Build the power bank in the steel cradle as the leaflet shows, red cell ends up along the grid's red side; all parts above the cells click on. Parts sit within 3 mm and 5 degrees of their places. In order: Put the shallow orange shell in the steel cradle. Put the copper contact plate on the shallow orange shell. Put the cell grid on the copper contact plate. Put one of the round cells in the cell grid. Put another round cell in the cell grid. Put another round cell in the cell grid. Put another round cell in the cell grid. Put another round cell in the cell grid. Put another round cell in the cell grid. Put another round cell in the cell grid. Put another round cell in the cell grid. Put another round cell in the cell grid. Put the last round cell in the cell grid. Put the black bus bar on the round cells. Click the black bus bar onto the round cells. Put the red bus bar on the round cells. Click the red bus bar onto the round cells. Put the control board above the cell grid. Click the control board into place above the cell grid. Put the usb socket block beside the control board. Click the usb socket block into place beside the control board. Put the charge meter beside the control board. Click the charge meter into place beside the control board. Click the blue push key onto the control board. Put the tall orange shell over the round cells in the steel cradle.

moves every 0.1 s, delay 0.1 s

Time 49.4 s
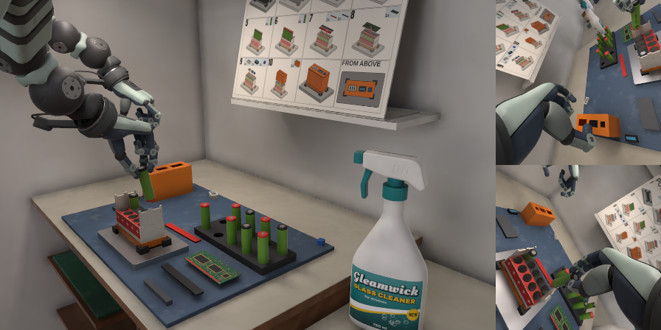C516 R450552428518597516555477580010t513528604i520550605m505551606r491536547e448472348 L435547493501600500401501517031t512491591i513430592m505463562r492466555e347482470

hold
R499509498501500498500
R500519499501500496500
R502520500e505511516
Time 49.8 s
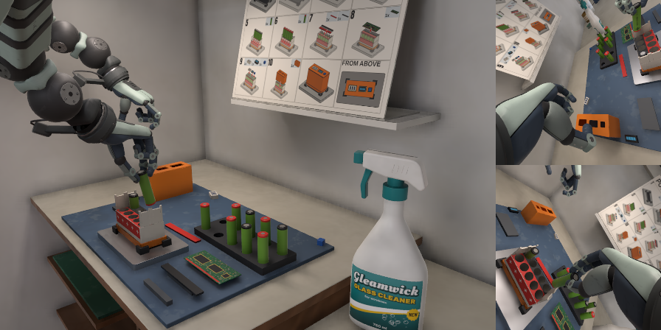C516 R450556428521596516554475580010t513528604i520550605m505551606r491536547e447473352 L435547493501600501401501517031t512491591i513430592m505463562r492466555e346482470

R504516499
R504512498501500500500
R501508498
R498504497
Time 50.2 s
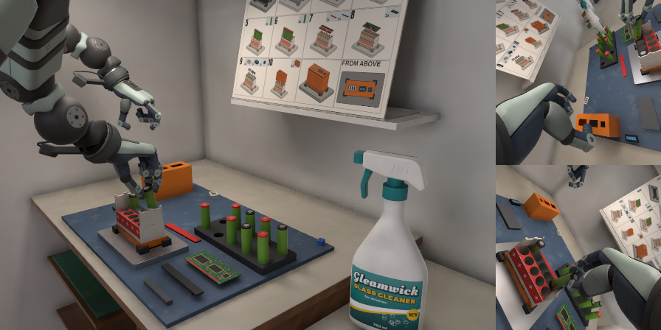C516 R451562428521596517554474580010t513528604i520550605m505551606r491536547e449477355 L435547493501600500401501517031t512491591i513430592m505463562r492466555e346482470

R497502496499500500500
R500500499496500504500
R503500502493500508500
R506501503492500510500
